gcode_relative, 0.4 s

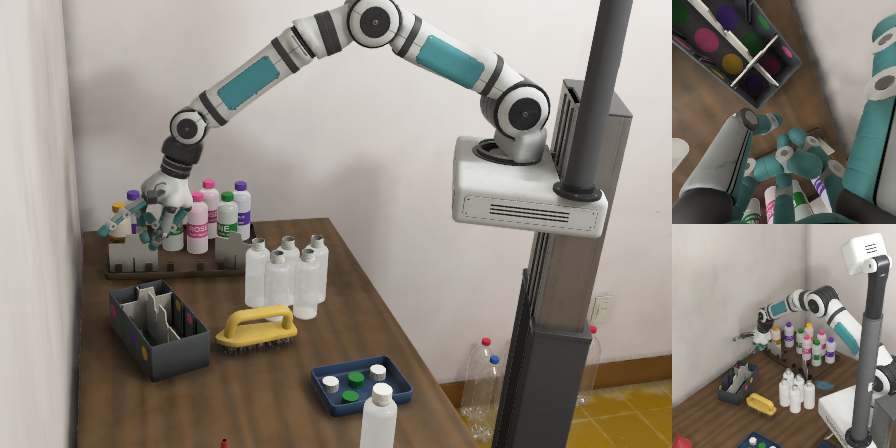R 762 231 161, 28 18 -94, 58 -82 1, 14, tips 0 -16 147, 112 -36 129, 8 12 147, -8 12 147, 20 7 93. Base. Camera 226 1565 854, 11 -90 -41, -99 -15 6

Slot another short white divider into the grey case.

G91 G1 X42.6 Y-81.8 Z19.4 A0.1 B0.5 C-9.1 S14.0
